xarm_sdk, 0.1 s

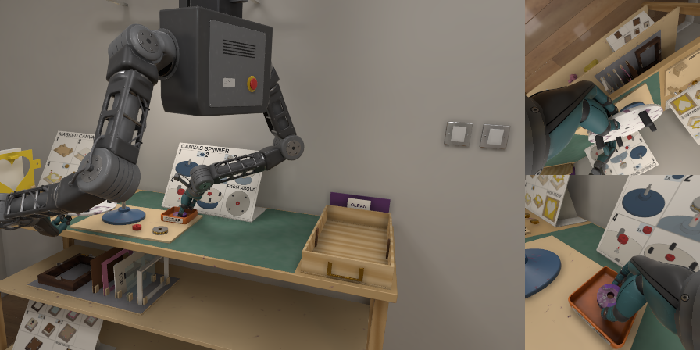R 277 -118 28, 30 27 -92, 62 -78 -2, 30, tips 15 16 124, 15 77 125, 6 45 63, -10 42 56. L 344 295 128, 33 -93 15, -6 14 99, 0, tips 15 -39 124, 25 -53 126, 6 -54 125, -10 -43 55. Base. Camera -767 862 533, 55 -81 -23, -82 -57 5
right.set_servo_cartesian([277.5, -117.9, 28.1, -178.6, -23.6, 38.0])
right.set_gripper_position(263)
right.move_thumb(14.8, 16.2, 124.2)
right.move_index(14.9, 77.1, 125.2)
right.move_middle(6.0, 44.7, 62.9)
right.move_ring(-10.1, 42.5, 55.9)
left.set_servo_cartesian([343.8, 295.2, 127.7, 81.4, -0.4, 19.5])
left.set_gripper_position(0)
left.move_thumb(15.2, -39.0, 124.2)
left.move_index(24.7, -53.1, 125.7)
left.move_middle(6.3, -54.3, 124.7)
left.move_ring(-10.1, -43.3, 55.3)
base.move(0.0, 0.0, 0.0)

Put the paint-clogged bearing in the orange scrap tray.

right.set_servo_cartesian([276.6, -118.2, 26.1, -178.0, -23.7, 37.3])
right.set_gripper_position(143)
right.move_thumb(15.3, 19.6, 123.7)
right.move_index(15.4, 73.6, 124.7)
right.move_ring(-10.1, 42.5, 55.8)
left.set_servo_cartesian([344.0, 295.2, 128.6, 81.1, -0.4, 19.6])
left.move_thumb(22.8, -82.0, 96.3)
left.move_index(18.0, -30.4, 113.7)
left.move_middle(4.2, -35.9, 114.3)
